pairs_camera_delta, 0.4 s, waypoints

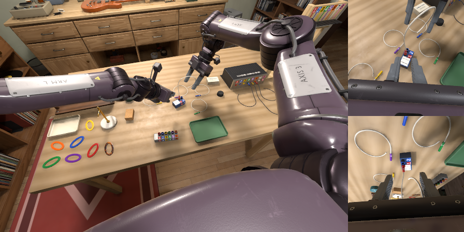R 82 -165 689, -43 73 53, 53 68 -50, 55. L -18 -108 630, 47 -9 88, 79 49 -37, 21. Camera 581, -2 -59 -81

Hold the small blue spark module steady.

R: position x=+0 y=-1 z=-1 rotation rx=-0.1 ry=+0.1 rz=+0.0 | L: position x=-1 y=+0 z=-2 rotation rx=+0.0 ry=+0.0 rz=+0.1
